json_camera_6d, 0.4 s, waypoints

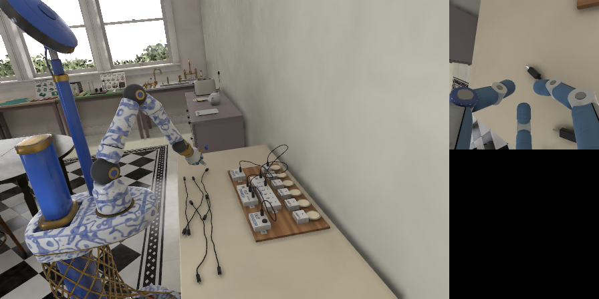R -135 68 1630, 34 35 87, -15 94 -32, 26, tips 0 -21 146, 18 11 147, -18 10 146. Base. Camera 750, -9 -92 -38
{"arm": {"position": [-0.135, 0.068, 1.630], "rotation": [0.929, 0.021, -0.369, -0.146, 0.937, -0.316], "gripper": 0.026, "thumb": [0.000, -0.021, 0.146], "index": [0.018, 0.011, 0.147], "middle": [-0.018, 0.010, 0.146]}, "base": [0.000, 0.000, 0.000]}

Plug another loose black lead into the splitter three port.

{"arm": {"position": [-0.130, 0.095, 1.661], "rotation": [0.919, 0.059, -0.390, -0.179, 0.943, -0.281], "gripper": 0.026, "thumb": [0.000, -0.021, 0.146], "index": [0.018, 0.011, 0.147], "middle": [-0.018, 0.010, 0.146]}, "base": [0.000, 0.000, 0.000]}
